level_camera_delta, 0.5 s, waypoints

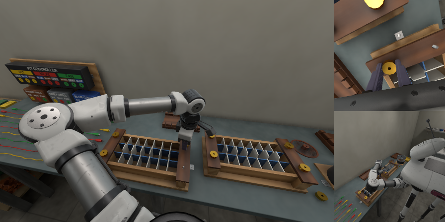R 81 456 338, -1 100 0, -36 0 -93, 27. Base. Camera 1409, 0 63 78, 100 0 0

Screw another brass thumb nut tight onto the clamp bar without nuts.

R500500500500583500473 B500500500
